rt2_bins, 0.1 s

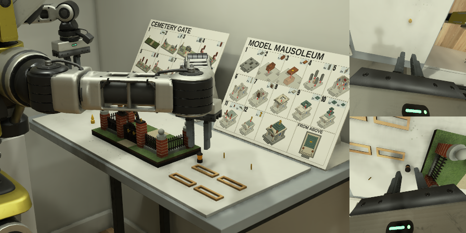R 438 -243 64, 0 0 -100, -40 92 0, 34. L 379 300 150, 0 0 -100, -100 0 0, 16. Base. Camera -445 -1271 618, 58 74 -33, 78 -63 -3

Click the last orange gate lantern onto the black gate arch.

0 128 128 128 128 128 133 176 128 128 128 128 128 128 217 128 128 128
